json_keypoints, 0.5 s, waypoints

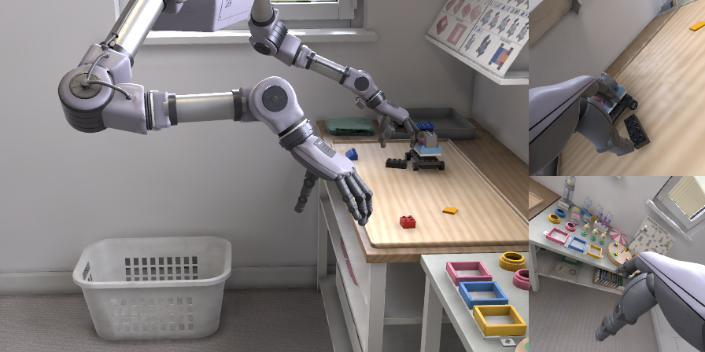R 396 -407 253, 0 0 -100, 100 0 0, 96, tips 15 -12 123, 26 105 124, 5 106 125, -16 106 122, -40 102 103. L 386 581 83, 11 2 -99, -99 -1 -11, 74, tips 15 -2 124, 25 -91 125, 5 -91 126, -11 -40 66, -27 -37 60. Base. Camera 640 -1540 732, -29 90 -34, 95 31 -1
{"right": {"points": [396.0, -406.9, 373.1, 337.8, -406.9, 253.1, 453.8, -406.9, 253.0], "thumb": [15.0, -12.1, 123.1], "index": [25.9, 105.4, 124.4], "middle": [5.0, 106.3, 125.3], "ring": [-16.1, 106.2, 121.7], "little": [-39.7, 102.0, 103.2]}, "left": {"points": [372.5, 578.5, 202.0, 339.7, 580.7, 77.5, 432.8, 581.6, 88.2], "thumb": [15.1, -2.2, 124.1], "index": [24.5, -90.8, 125.3], "middle": [5.0, -91.1, 125.8], "ring": [-11.3, -40.0, 65.8], "little": [-27.0, -37.5, 59.6]}, "base": [0.0, 0.0, 0.000]}

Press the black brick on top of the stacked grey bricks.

{"right": {"points": [396.9, -406.3, 374.5, 338.9, -406.3, 254.5, 454.9, -406.2, 254.4], "thumb": [15.0, -12.0, 123.1]}, "left": {"points": [380.7, 580.5, 202.7, 342.6, 580.9, 79.7, 436.0, 582.4, 86.4], "thumb": [15.0, -3.4, 124.1], "index": [24.7, -89.4, 125.3], "middle": [5.0, -93.6, 126.2], "ring": [-11.4, -39.9, 65.4], "little": [-27.0, -37.5, 59.8]}}
